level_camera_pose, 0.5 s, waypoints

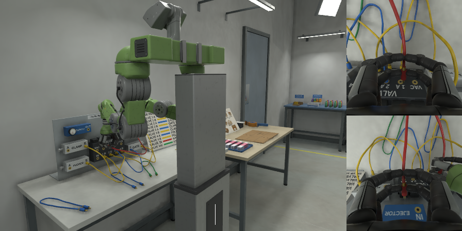R -301 312 1496, -1 100 1, -66 0 -75, 0, tips 18 -8 132, 18 6 131, -18 10 130, -18 -12 130. L -396 419 1392, 2 100 1, -65 2 -76, 0, tips 18 7 131, 18 -8 132, -18 -12 129, -18 11 129. Base. Camera 578, 0 16 99, 100 2 0
R425578624499600501434500425000t500500500i500500500m500500500r500500500 L401605598502600501435502424000t500500500i500500500m500500500r500500500 B500500500

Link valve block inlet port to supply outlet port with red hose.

R425578623500600501435501424000t500523480i500470472m500471476r500530477 L394621592509599512436515425000t500479481i500532470m500529476r500472477
